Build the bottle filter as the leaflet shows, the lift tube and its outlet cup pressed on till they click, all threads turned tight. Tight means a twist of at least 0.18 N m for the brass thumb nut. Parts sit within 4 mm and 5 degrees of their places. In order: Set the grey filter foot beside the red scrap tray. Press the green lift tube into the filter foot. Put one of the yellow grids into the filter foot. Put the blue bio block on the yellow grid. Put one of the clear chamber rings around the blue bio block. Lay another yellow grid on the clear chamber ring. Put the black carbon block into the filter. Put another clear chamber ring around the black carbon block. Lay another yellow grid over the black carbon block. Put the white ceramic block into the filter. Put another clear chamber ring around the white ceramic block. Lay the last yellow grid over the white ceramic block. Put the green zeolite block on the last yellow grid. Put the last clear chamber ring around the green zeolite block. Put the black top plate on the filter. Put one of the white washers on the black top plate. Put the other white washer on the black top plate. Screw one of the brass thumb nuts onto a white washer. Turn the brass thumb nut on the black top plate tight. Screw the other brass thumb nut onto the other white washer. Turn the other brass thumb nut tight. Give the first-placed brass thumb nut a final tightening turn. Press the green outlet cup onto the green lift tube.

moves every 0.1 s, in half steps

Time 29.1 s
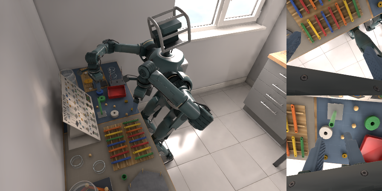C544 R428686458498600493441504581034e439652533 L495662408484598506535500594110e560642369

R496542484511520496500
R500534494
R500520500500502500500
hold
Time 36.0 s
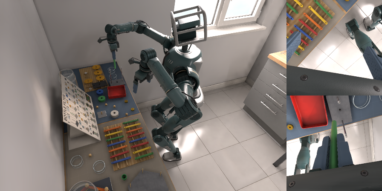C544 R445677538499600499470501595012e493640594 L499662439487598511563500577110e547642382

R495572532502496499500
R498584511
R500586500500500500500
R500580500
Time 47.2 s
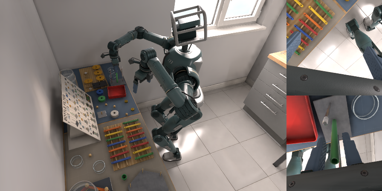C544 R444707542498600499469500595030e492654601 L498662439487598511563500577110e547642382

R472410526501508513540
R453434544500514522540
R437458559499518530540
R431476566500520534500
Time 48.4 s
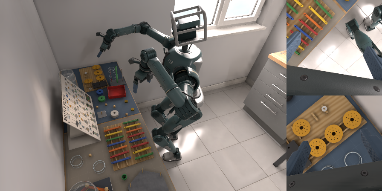C544 R406689578441580511510493599088e501651614 L499662439487598511563500577110e547642382

R437548563500520532500
R445570556500518528500
R454588548501514525500
R460596539500512522500
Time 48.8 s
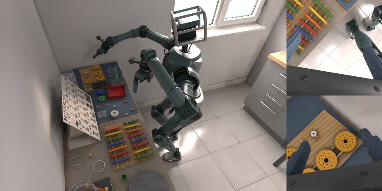C544 R394702590428567520524497597088e500660615 L498662439487598511563500577110e547642382

R463600538499512520500e489552489
R467594532500510517500e486550482 Le498500501
R472588528502508516500e488554479
R483566517500506511500e491540482
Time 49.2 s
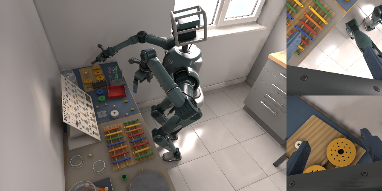C544 R387722597422557525531500595088e497671612 L498662439487598511563500577110e547642382

R493544509
R498518501
R500508500
hold
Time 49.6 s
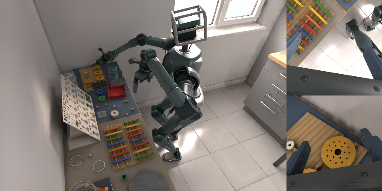C544 R386728598421556526533501595088e496674610 L498662439487598511563500577110e547642381

hold
hold
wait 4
R499510498501500502500
R499520498
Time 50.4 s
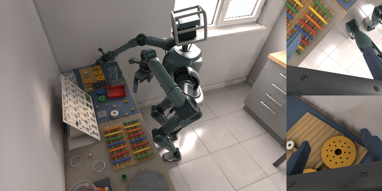C544 R386729598421555526533501595088e496675610 L499662439487598511563500577110e547642381

R499534498
R499538498
R500534500
R500522500
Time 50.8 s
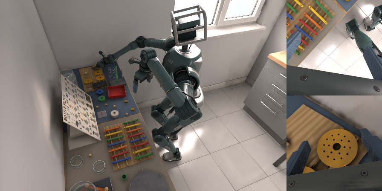C544 R386736598421555527533501595088e496679608 L498662439487598511563500577110e547642381

hold
hold
R500500500
R500502500500500500480
hold
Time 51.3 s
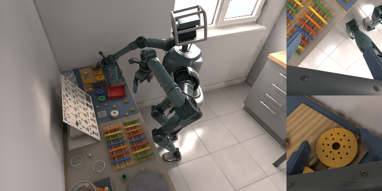C544 R386736598421555526533501595087e496680608 L498662439487598511563500577110e547642381

R500500500
hold
hold
hold
R500500500500500500495
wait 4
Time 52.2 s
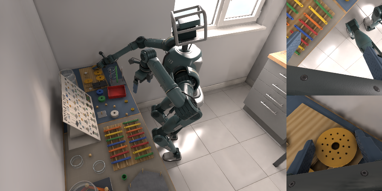C544 R386736598421555526533501595071e496680608 L498662439487598511563500577110e547642381

R500488500
R504476499500498500500
R516460487500490500500
R531452475500480500500
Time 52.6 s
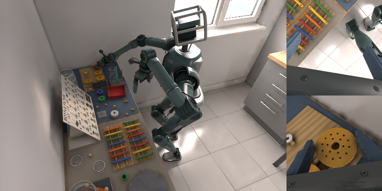C544 R388730596420555523528501596071e497677611 L498662439487598511563500577110e547642381

R544452465500472500500
R551456461500466500500e542462557
R556458457500464500500
R557458454500462500500
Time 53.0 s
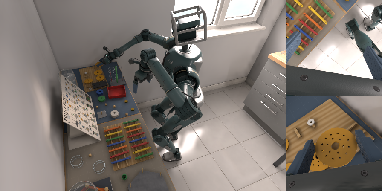C544 R399721588416554503505501600071e505670622 L498662439487598511563500577110e547642381

R557458454500462500500
R555458455500464500500
R557458454499464498500
R560458455499462498500e541464529
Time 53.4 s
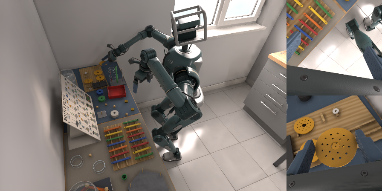C544 R411712578418554482478500598071e514664630 L498662439487598511563500577110e547642382

R560458455500462500500e540462525
R558458456500464500500
R558458456500464500500
R559458458500464500500
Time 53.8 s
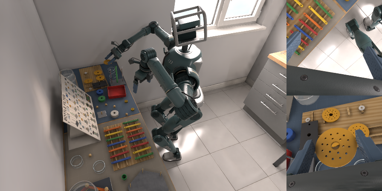C544 R424703569425554461454499589071e522657635 L498662439487598511563500577110e547643382

R560458457500464500500
R560458455500464500500
R559460458499464498500
R557462460499466498500
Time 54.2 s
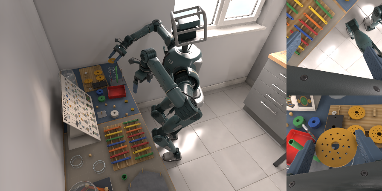C544 R436694561437554444433499574071e528654638 L498662439487598511563500577110e547643382

R544472470500474500500
R530480478500482500500e508498503
R515490488500490500500e503496501
Re500498500
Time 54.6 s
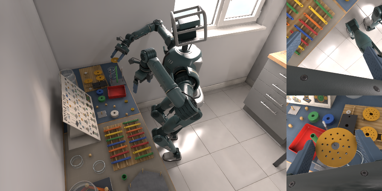C544 R442691557444554438425499566071e530655639 L498662439487598511563500577110e547642382

hold
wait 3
R499502503
hold
hold
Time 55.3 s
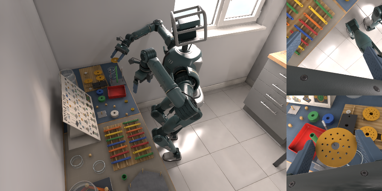C544 R442691557444554438425499566071e531655639 L498662439487598511563500577110e547642382

hold
R501500491
R502502482
R505502464
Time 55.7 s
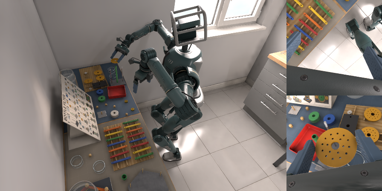C544 R442691554444554438425499566071e530654638 L498662439487598511563500577110e547642382

R506502448
R507502441
R508504443e466472474
R507508458e475478480
